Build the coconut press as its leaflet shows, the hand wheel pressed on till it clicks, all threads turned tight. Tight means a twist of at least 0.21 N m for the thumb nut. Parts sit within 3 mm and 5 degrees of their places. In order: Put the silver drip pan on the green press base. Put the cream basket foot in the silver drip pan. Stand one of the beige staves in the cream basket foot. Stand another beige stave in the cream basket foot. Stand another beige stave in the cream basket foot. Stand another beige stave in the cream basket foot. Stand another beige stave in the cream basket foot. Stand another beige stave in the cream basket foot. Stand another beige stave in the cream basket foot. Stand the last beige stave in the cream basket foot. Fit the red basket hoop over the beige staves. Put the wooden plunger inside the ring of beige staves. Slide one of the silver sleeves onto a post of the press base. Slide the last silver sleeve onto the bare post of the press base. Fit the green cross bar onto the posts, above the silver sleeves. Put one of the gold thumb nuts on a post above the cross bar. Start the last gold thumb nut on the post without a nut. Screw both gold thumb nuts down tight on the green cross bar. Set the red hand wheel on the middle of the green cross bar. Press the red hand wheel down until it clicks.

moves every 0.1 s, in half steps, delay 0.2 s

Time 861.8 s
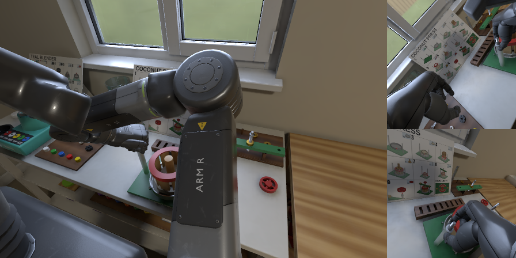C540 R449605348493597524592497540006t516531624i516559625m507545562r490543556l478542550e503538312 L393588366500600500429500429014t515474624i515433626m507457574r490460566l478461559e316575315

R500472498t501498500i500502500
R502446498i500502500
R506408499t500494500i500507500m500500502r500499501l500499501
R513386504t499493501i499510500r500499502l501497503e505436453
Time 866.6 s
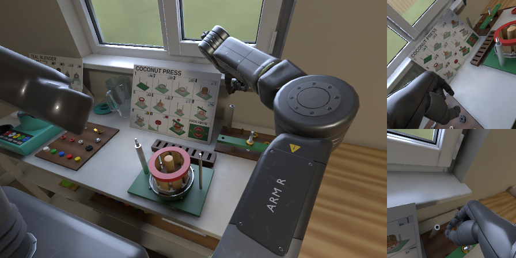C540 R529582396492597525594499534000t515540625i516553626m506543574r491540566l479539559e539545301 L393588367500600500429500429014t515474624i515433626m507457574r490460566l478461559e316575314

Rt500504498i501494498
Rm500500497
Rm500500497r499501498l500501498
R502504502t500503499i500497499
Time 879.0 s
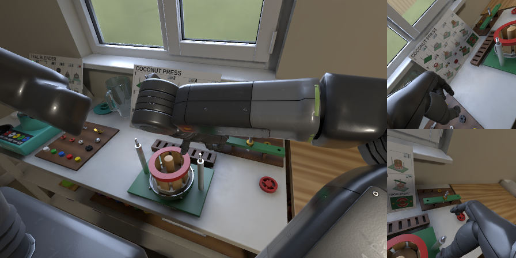C540 R502586334492597523589497545084t515498625i523596627m506599626r490540566l479539560e555535275 L393588366500600500429500429014t515474624i515433626m507457574r490460566l478461559e316575314

R587522568491460491500t500502500m500496500e541552476
R587526570491458491500t500501500i500499500m501500500e534548481
R585528570493460491500t500507500i500499500m500499499r500500499l500500499
R583530568495460491500t500501500m500498500r500501500l500499500
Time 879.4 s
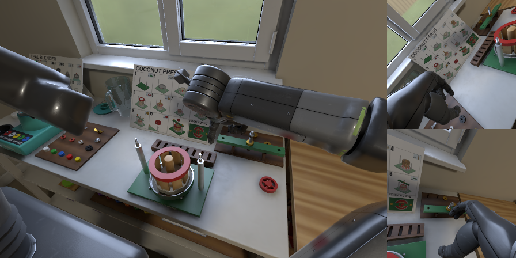C540 R519590348491599512573498569069t515504625i523588625m506590626r490540566l479539560e564546270 L393588366500600500429500429014t515474624i515433626m507457574r490460566l478461559e316575314

R583536566494460489500t500503500i500496500m500497500
R581540565494462489500t500498500i500499500
R574544560496466488500
R553546543499474492500
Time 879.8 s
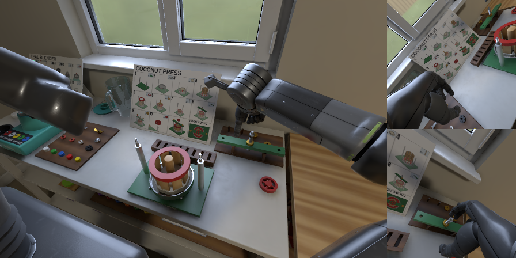C540 R537597363496600504550499587064t515508625i523587625m506588625r490541566l479539560e567554271 L393588366500600501429500429014t515474624i515433626m507457574r490460566l478461559e315575314

R530542524499484496500r500499500l500501500
R512524510e501506504
hold
hold
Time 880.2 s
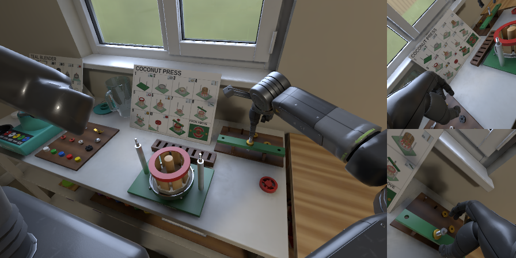C540 R547606371500600501535499594066t515506625i523587625m506587625r490540566l479539560e567559273 L393588366500600500429500429014t515474624i515433626m507457574r490460566l478461559e316575314

R499498496502500500500
hold
hold
R500518500t500502500i500497500m500497500
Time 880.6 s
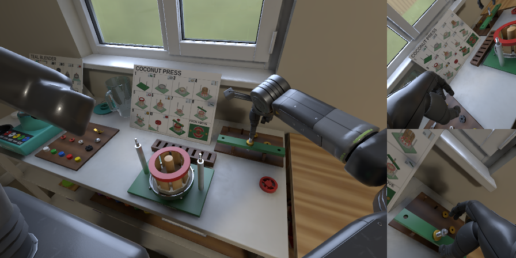C540 R547607371500600502535498594066t515506625i523587625m506587625r490540566l479539560e568558273 L393588366500600501429500429014t515474624i515433626m507457574r490460566l478461559e316575314

R500540500500500498500t500504500i500495500m500495500
R500564498m500495500
R500576498t500504500i500495500m500495500
R501572496t500504500i500495500m500495500
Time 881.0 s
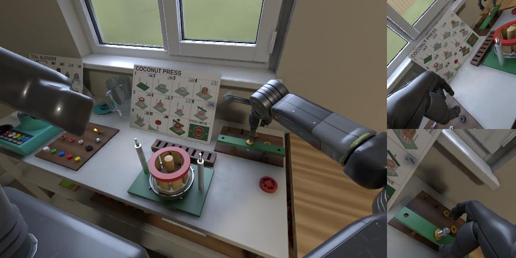C540 R547614371501600502535498594059t515509625i523583625m506583626r490540566l479539560e568561274 L393588366500600500429500429014t515474624i515433626m507457574r490460566l478461559e316575314

R502552498i500495500m500495500
R500524498t500504500i500495500m500495500
Rt500504500i500495500m500495500
R500498498t500504500i500495500m500495500
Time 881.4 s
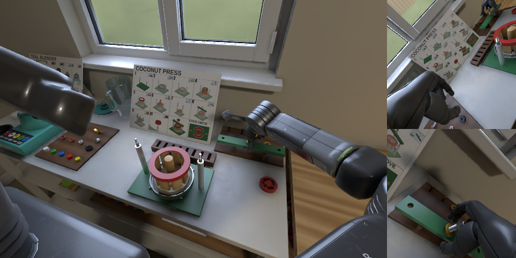C540 R547626371501600502535498594050t515513625i523578625m506578626r490540566l479539560e569566274 L393588366500600500429500429014t515474624i515433626m507457574r490460566l478461559e316575314

Rt500504500i500495500m500495500
Rt500505500i500495500m500494500
Rt500505500i500495500m500494500
Rt500505500i500495500m500494500
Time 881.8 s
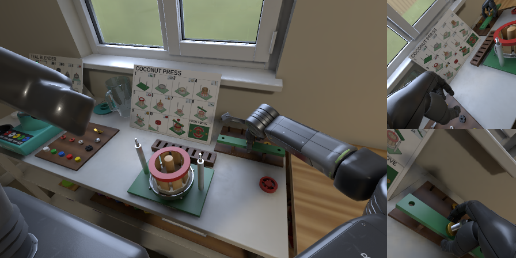C540 R547626371501600502535498594039t515517625i523572625m506572626r490540566l479539560e569567274 L393588366500600500429500429014t515474624i515433626m507457574r490460566l478461559e316575314

Rt500502500i500495500m500499500
Rt500509498i500496499m500495498r500501499l500500499
Rt501519495i499492497m500491496r500500497l500500497
Rt502527492i499488496m499487494l501500497
R497494496m499487495r500500497
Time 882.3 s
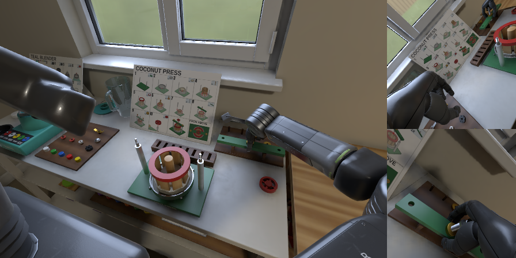C540 R547627371501600502535498594031t515522624i523568625m507568625r490540564l478539558e569567274 L393588366500600500429500429014t515474624i515433626m507457574r490460566l478461559e316575314

R491476493t502526493i499487497m499486495r500500497l501501498
R476454487r500500497l501500498
R442434476r500500497l500500498e492462499
R407424461r500500497l500500498
